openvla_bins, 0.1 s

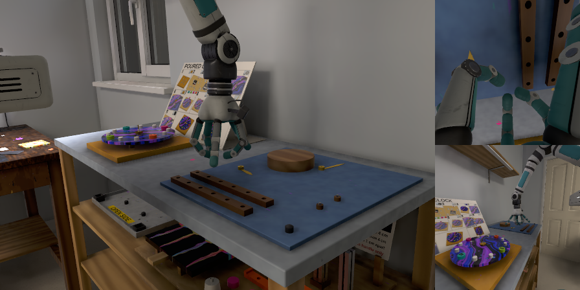R 3 30 876, -2 98 17, -92 -9 38, 23, tips 0 -20 133, 113 -37 129, 12 16 133, -11 16 132, -111 -36 131. Base. Camera 295, -4 -97 -24

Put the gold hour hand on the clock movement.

138 125 137 131 116 122 37 128 128 128 128 128 128 128 128 128 128 128 128 128 128 128 128 128 128
